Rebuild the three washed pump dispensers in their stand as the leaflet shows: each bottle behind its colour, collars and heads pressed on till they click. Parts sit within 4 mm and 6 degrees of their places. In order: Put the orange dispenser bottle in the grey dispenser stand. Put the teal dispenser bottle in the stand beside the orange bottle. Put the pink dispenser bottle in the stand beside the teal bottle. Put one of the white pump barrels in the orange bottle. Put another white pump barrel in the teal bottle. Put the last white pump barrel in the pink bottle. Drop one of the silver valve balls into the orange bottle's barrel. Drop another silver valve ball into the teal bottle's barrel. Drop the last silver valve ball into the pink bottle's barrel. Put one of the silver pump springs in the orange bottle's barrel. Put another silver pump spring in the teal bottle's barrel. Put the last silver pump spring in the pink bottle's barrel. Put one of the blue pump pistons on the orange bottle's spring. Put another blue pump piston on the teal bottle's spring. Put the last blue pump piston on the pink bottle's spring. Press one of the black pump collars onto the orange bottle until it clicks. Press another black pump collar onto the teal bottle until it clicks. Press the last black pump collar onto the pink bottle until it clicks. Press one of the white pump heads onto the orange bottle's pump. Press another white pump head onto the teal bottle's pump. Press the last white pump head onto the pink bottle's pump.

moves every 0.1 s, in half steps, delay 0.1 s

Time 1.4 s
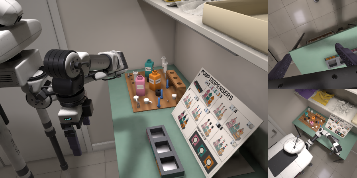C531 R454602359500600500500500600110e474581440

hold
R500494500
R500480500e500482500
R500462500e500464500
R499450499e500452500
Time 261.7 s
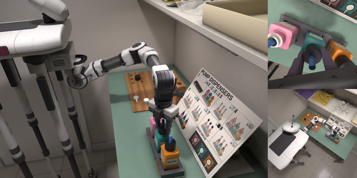C531 R518642406500600500571500430040e500592495

R499494501
hold
hold
hold
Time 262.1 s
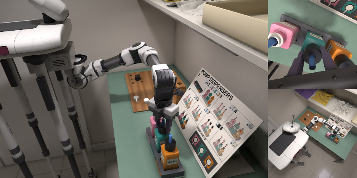C531 R518641406500600500571500430040e500592495

R500504500
R500506500501500501513
R501506501
hold
hold
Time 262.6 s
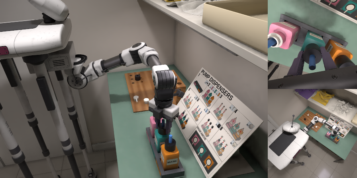C531 R518642406500600500571500430040e500592495

hold
hold
R499496499
R499474499
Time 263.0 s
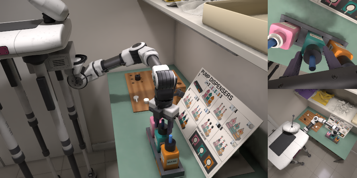C531 R518642406500600500571501430053e500592495

R500448503
R498426518
R495418539
R491430568499502499500
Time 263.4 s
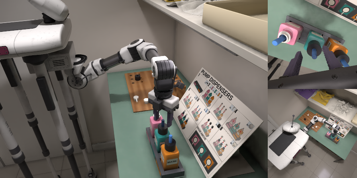C531 R518631409500600500571500430053e498588495

R486450591500502500504
R483472607500502500500e481490601
R482488614501502501500e478502606
R481502617501504501500e473510611
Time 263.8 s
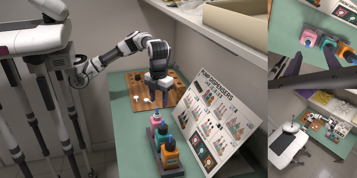C531 R515622427501600500570499429053e494582511

R481508617e466512609
R481512617e461518608
R481516617500502500500
R483518615500504500500
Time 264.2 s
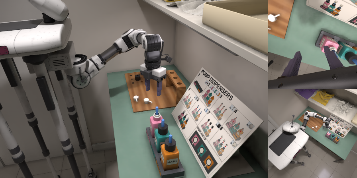C531 R512623451501600500569500428057e488585533

R483520615
R483524615501502501500e440538592
R482526614501502501500e433538587
R482528614501504501500e415516582
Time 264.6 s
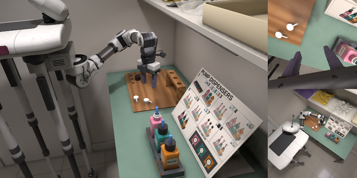C531 R509628474501600500568499426057e476591554

R482528614e407510576
R482530614e407520570
R483532612499502501500e401512560
R485532611e400514553
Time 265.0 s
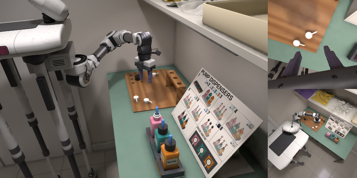C531 R505635500500600500566500425057e453596573

R482532611501504501500e401518546
R482532611e402510535
R483532612e404508528
R483532612501502499500
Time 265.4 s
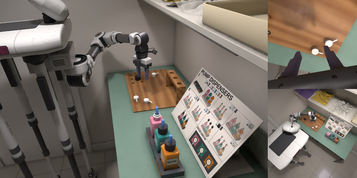C531 R502640520500600500565500424057e438598580

R483534610
R483534610500502500500e423522513
R483532612500502500500e423502505
R483532612e432506502
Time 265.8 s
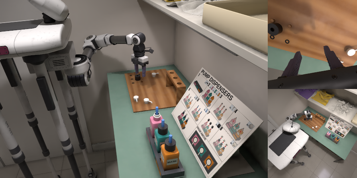C531 R499647543500600499564500423057e421603584

R483534612503502500500
R483536610503504500500
R483536604
R486538577500502500500
